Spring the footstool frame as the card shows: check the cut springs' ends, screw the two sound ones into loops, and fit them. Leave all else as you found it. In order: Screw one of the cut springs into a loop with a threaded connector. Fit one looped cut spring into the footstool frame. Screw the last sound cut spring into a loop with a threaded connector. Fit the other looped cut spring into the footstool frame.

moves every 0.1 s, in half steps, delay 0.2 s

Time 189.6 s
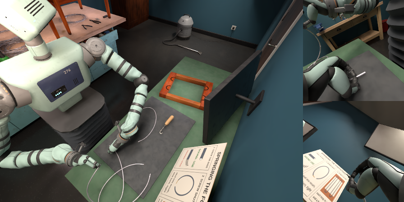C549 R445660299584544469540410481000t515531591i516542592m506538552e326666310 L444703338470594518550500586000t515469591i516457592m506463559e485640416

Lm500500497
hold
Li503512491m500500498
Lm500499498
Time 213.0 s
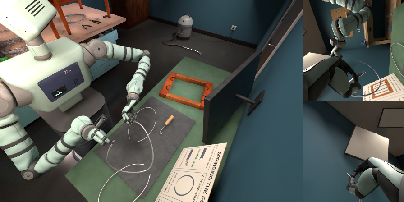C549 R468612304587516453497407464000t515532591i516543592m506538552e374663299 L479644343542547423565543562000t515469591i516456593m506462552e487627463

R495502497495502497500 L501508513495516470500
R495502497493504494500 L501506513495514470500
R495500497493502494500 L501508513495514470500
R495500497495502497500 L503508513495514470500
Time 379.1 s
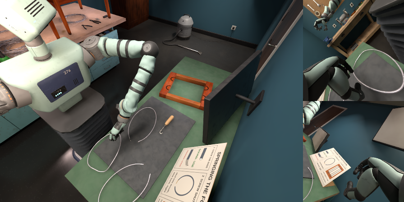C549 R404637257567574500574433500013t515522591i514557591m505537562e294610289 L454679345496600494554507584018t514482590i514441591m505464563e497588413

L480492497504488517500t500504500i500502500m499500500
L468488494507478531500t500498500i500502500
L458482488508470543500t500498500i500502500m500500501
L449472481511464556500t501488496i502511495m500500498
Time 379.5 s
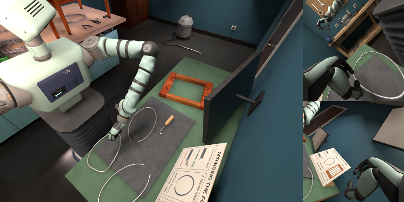C549 R404637257567574500574433500013t515522591i514557591m505537562e294610289 L452678344490599495550509586012t514479590i515446591m505464562e497588412

L446462477514456569500t501499500i500500501m501500500
L446450468517450582500t501496499i501503499m500500499e501538504
L452438460520446595500t500503502i499494503m500500501e501542504
L467426451523442607500e500550508
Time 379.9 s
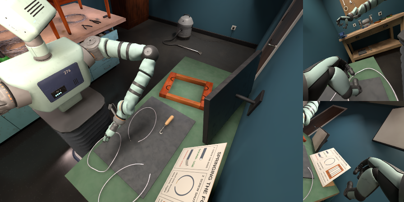C549 R404637257567574500574433500013t515522591i514557591m505537562e294610289 L440672340451587495518515597002t515473589i516451589m505464561e498594413

L489418444526438620500e499558512
L517414440528436630500e498562518
L549420442528436640500t500501500e495568521
L580432450525436650500e490568522
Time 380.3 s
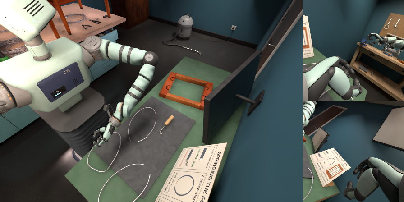C549 R404637257567574500574433500013t515522591i514557591m505537562e294610289 L431655328408529473469489595008t515475590i515446592m505464562e497604414

L605452460520436655500e489570522
L619480475515438660500e485568521
L619508492508444661500e481564518
L608528506499448658500e480558514
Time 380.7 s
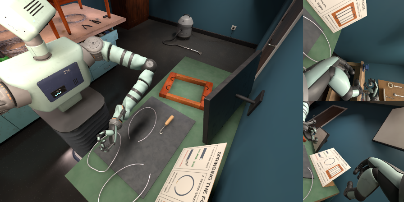C549 R404637257567574500574433500013t515522591i514557591m505537562e294610289 L449637314450447431475433570009t515476590i515445592m505464562e496617419

L588546519492450652500e479554509
L564558526487452647500e478548505
L539562528480454641500e477542501
L516560529474454634500e478538499
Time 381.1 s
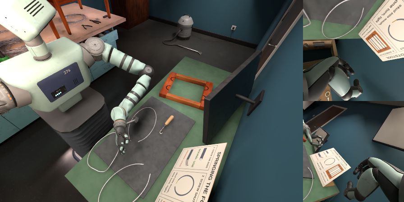C549 R404637257567574500574433500013t515522591i514557591m505537562e294610289 L476643314552450431534438571009t515476590i515445592m505464562e492630423

L498558526471454627500e478536497
L486556525469454618500e481532495
L477550525469452610500e481530495
L470542523471450602500e479528495
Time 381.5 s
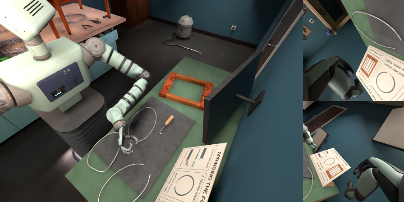C549 R404637257567574500574433500013t515522591i514557591m505537562e294610289 L482660321590521461540499592009t515476590i515445592m505464562e487638423

L466538523473448594500e479526495
L464532522475448587500e481524495
L466526521479448579500e482522498
L467520519481450569500e482522498
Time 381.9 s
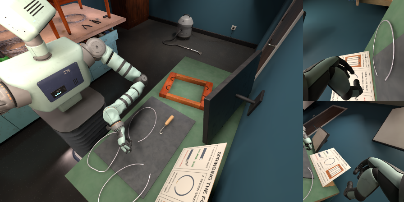C549 R404637257567574500574433500013t515522591i514557591m505537562e294610289 L474674327554582481480535592009t515476590i515445592m505464562e482646422

L469516517483454560500e482518498
L472512514485458552500e484516496
L474510512489460547500e486514497
L479506511491464539500e488512497
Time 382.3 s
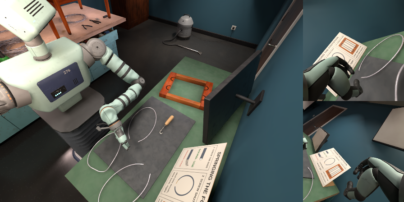C549 R404637257567574500574433500013t515522591i514557591m505537562e294610289 L466679330517597481437526573009t515476590i515445592m505464562e479649422

L483502510493472529500e490510498
L487502509496478524500e492508500
L490500508498482518500e492506498
L492500506497488512500e496504499
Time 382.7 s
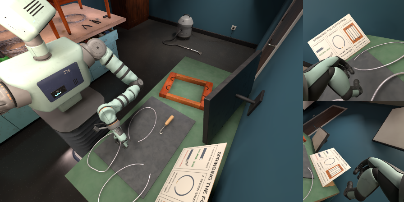C549 R404637257567574500574433500013t515522591i514557591m505537562e294610289 L460681332492596474413506550009t515476590i515445592m505464562e476653422

hold
hold
L500496502500500500500
hold
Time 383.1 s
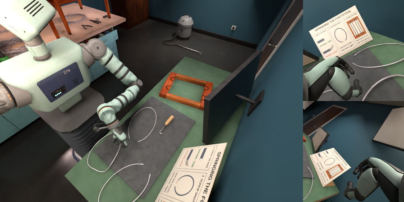C549 R404637257567574500574433500013t515522591i514557591m505537562e294610289 L459681333487595472410500543009t515476590i515445592m505464562e475653422

hold
L500522502
L500546502
L499548504
L499540504e499502506
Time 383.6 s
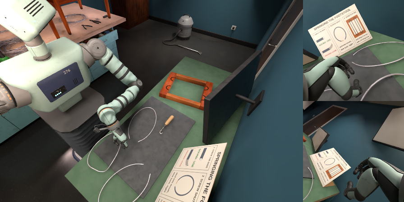C549 R404637257567574500574433500013t515522591i514557591m505537562e294610289 L459687333487595472410500543009t515476590i515445592m505464562e474654423

L500522502
hold
hold
hold
